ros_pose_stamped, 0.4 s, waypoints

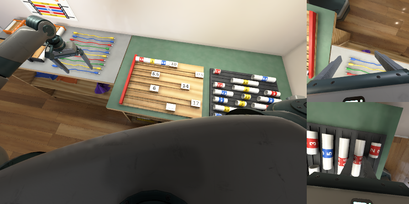R 148 -754 835, 0 0 -100, -92 39 0, 32. L 648 328 948, 0 0 -100, 0 100 0, 128. Base. Head -12 68. Camera 110 -14 1532, 37 -8 -93, -21 -98 0
right_pose: {position: {x: 0.1478, y: -0.7539, z: 0.8351}, orientation: {x: 0.554, y: -0.833, z: -0.001, w: 0.001}}
right_gripper: {position: 0.0320}
left_pose: {position: {x: 0.6483, y: 0.3278, z: 0.9475}, orientation: {x: 0.000, y: -1.000, z: 0.000, w: 0.001}}
left_gripper: {position: 0.1280}
base: {forward: 0.0000, left: 0.0000, turn_left: 0.000}
head: {pan: -0.210, tilt: 1.179}

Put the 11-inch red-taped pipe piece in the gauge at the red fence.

right_pose: {position: {x: 0.1689, y: -0.7270, z: 0.8873}, orientation: {x: 0.554, y: -0.833, z: -0.001, w: 0.001}}
right_gripper: {position: 0.0218}
left_pose: {position: {x: 0.6483, y: 0.3278, z: 0.9476}, orientation: {x: 0.000, y: -1.000, z: 0.000, w: 0.001}}
head: {pan: -0.207, tilt: 1.179}
